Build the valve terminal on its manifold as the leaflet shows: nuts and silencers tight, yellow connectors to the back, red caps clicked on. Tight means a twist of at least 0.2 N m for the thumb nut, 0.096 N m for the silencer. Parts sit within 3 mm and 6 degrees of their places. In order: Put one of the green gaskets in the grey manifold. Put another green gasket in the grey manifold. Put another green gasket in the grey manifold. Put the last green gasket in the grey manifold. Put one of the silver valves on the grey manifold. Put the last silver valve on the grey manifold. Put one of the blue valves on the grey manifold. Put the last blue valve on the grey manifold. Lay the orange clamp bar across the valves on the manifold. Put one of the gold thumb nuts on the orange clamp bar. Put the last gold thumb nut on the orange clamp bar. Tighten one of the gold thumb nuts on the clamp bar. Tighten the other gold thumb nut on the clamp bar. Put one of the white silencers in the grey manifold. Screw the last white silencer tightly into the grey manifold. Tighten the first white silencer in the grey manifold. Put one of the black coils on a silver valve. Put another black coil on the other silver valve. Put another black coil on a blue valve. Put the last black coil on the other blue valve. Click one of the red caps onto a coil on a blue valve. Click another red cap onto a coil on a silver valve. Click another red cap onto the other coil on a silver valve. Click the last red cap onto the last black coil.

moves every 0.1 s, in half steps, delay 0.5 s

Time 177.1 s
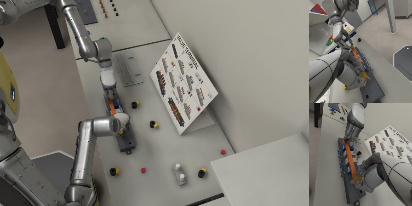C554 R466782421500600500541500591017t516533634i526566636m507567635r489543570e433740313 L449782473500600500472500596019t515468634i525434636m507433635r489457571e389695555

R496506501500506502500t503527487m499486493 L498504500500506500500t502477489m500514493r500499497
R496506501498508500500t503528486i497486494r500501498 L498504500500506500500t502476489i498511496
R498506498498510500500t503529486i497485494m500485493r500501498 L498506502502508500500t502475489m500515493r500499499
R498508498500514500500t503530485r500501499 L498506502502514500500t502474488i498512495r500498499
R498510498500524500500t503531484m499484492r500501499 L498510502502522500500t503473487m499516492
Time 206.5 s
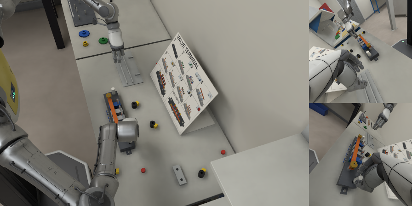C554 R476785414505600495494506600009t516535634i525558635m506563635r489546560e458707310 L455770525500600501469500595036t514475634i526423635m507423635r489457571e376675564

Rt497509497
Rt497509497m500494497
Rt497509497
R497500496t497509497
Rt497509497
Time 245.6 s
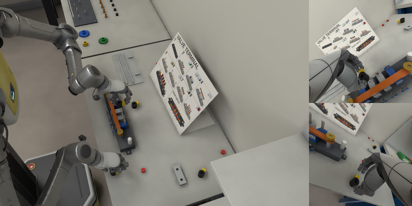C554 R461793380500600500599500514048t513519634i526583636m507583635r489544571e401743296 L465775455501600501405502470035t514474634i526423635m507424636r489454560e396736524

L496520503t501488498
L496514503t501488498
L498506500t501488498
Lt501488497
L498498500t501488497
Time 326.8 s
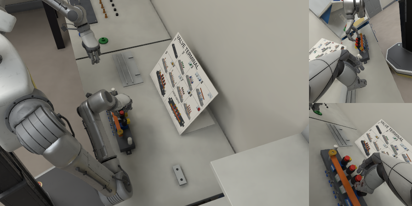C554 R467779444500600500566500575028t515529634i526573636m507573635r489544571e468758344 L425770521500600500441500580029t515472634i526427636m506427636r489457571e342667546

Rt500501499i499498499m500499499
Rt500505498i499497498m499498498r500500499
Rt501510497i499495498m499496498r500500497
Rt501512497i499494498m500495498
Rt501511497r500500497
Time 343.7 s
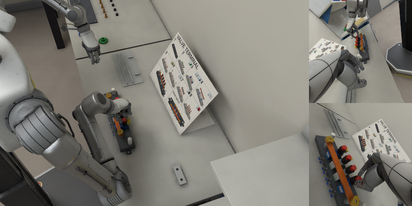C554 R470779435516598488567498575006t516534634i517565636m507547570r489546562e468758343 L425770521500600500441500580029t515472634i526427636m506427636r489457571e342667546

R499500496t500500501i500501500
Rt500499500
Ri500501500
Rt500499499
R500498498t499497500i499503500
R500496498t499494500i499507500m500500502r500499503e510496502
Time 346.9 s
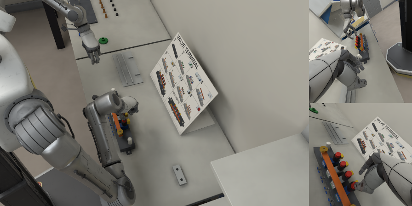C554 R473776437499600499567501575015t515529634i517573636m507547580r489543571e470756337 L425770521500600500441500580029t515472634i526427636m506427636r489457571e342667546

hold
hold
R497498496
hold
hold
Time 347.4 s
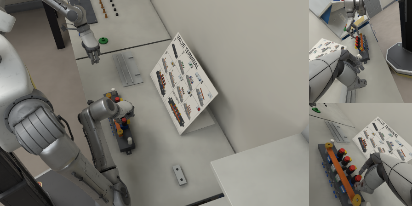C554 R470779434500600499567500575016t515528634i517573636m507547580r489543571e467757333 L425770521500600500441500580029t515472634i526427636m506427636r489457571e342667546

Rt501503500i500494499
Rt501505500i500493499
Ri500493499
Rt501504500i499500500
Rt501503500i500501500
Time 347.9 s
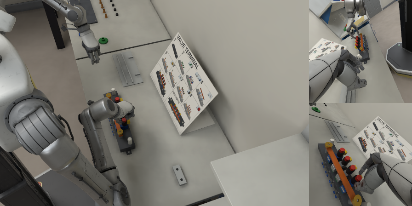C554 R470779434500600500567500575016t515528634i517573636m507547580r489543571e467757333 L425770521500600500441500580029t515472634i526427636m506427636r489457571e342667546

Rt501503500i500501500
Rt501504500
Rt500499500i500498500
Rt500504499i501494499m500500499r500500499
Rt500508497i501489497m500500496r500500497
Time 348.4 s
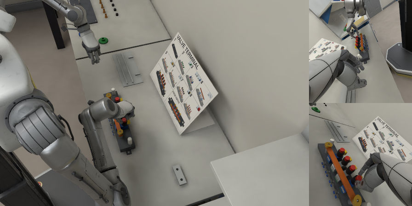C554 R470779434500600500567500575008t516534634i516569636m507547580r489543571e467757333 L425770521500600500441500580029t515472634i526427636m506427636r489457571e342667546

Rt501512496i502488496r500500497
Rt501511497m500500497r500500497
Rt501512497i502489497m500500497r500500497
R500496498t501511497m500500497r500500497
R500494498t501511497m500500497r500500497
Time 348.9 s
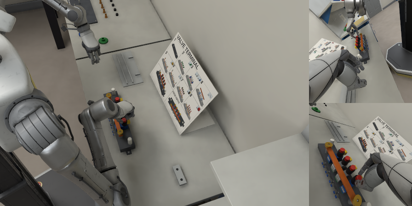C554 R470779434500600500567500575005t516536634i517568636m507547579r489544570e467757333 L425770521500600500441500580029t515472634i526427636m506427636r489457571e342667546

R500492498t501511497m500500497r500501497
hold
Rt501511496m500500497r500501497
R499494496t501512496m500500497
hold
Rt501511496m500501498r500502499
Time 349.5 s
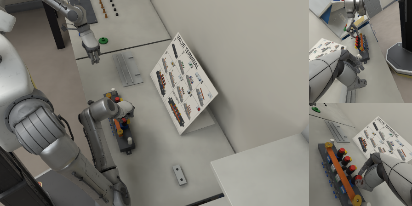C554 R470779434500600499567500575005t516536634i517567635m507547573r489544565e467757333 L425770521500600500441500580029t515472634i526427636m506427636r489457571e342667546

R500494498t500506498i500494498m500501500r500501500
Rt500500501i500499500m500500501r500499501
Rt500499500i500501500
hold
Rt500499499i500501499
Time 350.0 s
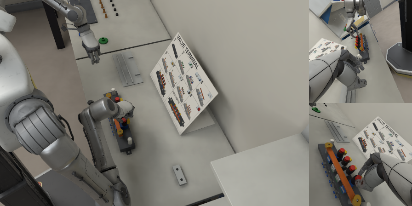C554 R470778434500600499567500575005t516536634i517567636m507548569r489545561e467757333 L425770521500600500441500580029t515472634i526427636m506427636r489457571e342667546

R500498498i500501500
R499494496t499495500i500505500m500500501
R499486496t499491500i500508500m500498504r500499504
R502472498500498500500t498489500i499510500m500497505r500499506
R506452499500494500500t498488500i499510500m500500507r500499506
R522436499500484500500t498489500i499510500m500501506r500500505e552474512
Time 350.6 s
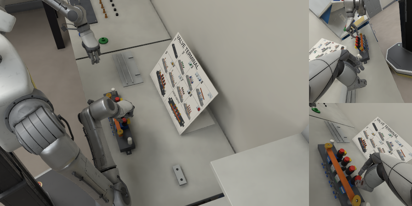C554 R470778434500600500567500575008t516534634i517570635m507548570r489545562e467757333 L425770521500600500441500580029t515472634i526427636m506427636r489457571e342667546

R544422497500472500500t498489500i500510500e581450499
R562420498500458500500m500501502r500500502e599426485
R575424498500450500500i500503500
R583430499500444502500
R587436499500442502500
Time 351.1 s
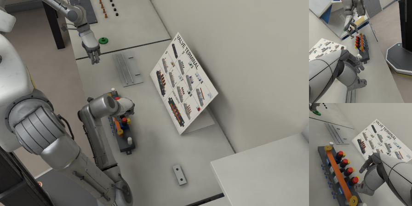C554 R471770434500600500564500577028t514520634i516583636m507546577r489543568e473754336 L425770521500600500441500580029t515472634i526427636m506427636r489457571e342667546

R583448499502444502500
R573464499502450502500
R554484498502464502500
R534500497502480502500
R516508498502490500500
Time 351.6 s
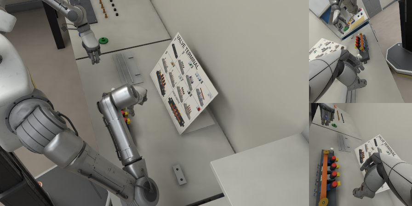C554 R489752435500600499528501596041t512511634i516591636m507547580r489543571e498731329 L425770521500600500441500580029t515472634i526427636m506427636r489457571e342667546

hold
R500502498
hold
hold
hold
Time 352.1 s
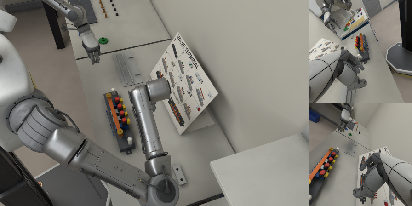C554 R503746435500600499496501600042t512511634i516591636m507547580r489543571e505718326 L425770521500600500441500580029t515472634i526427636m506427636r489457571e342667546

hold
hold
hold
hold
hold
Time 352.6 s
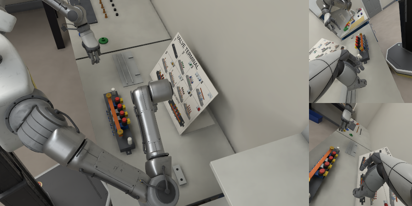C554 R503747435500600500494500600042t512511634i516591636m507547580r489543571e505718325 L425770521500600500441500580029t515472634i526427636m506427636r489457571e342667546

hold
hold
hold
hold
hold
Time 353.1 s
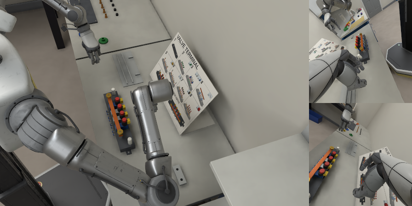C554 R503747435500600500494500600042t512511634i516591636m507547580r489543571e505718325 L425770521500600500441500580029t515472634i526427636m506427636r489457571e342667546

done
